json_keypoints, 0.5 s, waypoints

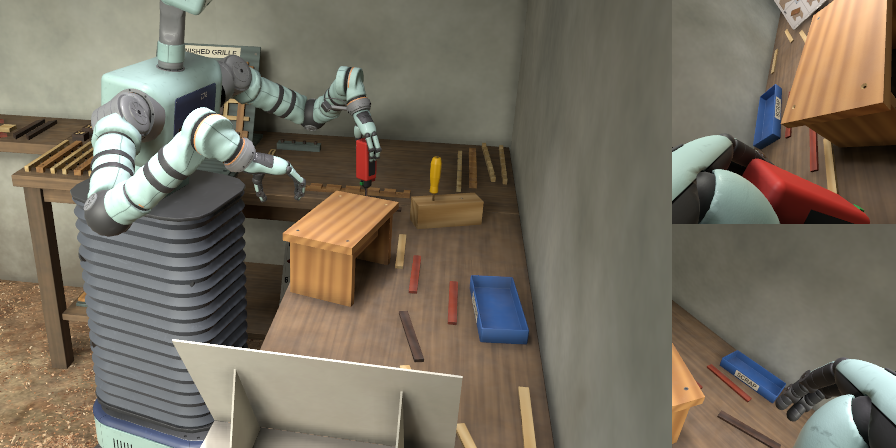R 514 -351 333, 1 37 -93, 91 39 16, 53, tips 13 7 105, 18 72 106, 4 72 105. L 476 236 223, 7 8 -99, -77 64 0, 36, tips 21 -14 105, 15 -64 105, 3 -61 105. Base. Camera 1138 -1584 893, -35 84 -41, 92 39 2
{"right": {"points": [513.2, -395.6, 444.3, 481.1, -365.5, 326.8, 547.2, -337.4, 338.5], "thumb": [12.7, 6.8, 104.7], "index": [17.8, 72.1, 105.8], "middle": [3.6, 72.1, 105.2]}, "left": {"points": [468.3, 226.7, 342.1, 455.0, 253.7, 222.7, 497.8, 218.1, 222.8], "thumb": [21.3, -14.2, 104.6], "index": [15.3, -63.9, 105.3], "middle": [2.6, -61.0, 104.7]}, "base": [0.0, 0.0, 0.000]}

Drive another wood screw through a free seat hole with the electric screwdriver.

{"right": {"points": [514.2, -395.0, 444.2, 481.9, -365.0, 326.7, 548.2, -336.8, 338.4], "thumb": [12.4, 6.5, 104.5], "middle": [3.9, 72.8, 105.4]}, "left": {"points": [469.1, 226.9, 363.3, 461.5, 249.4, 244.0, 492.7, 223.4, 244.0], "thumb": [20.1, -27.7, 102.4], "index": [16.1, -54.5, 104.1], "middle": [2.9, -57.0, 104.0]}}
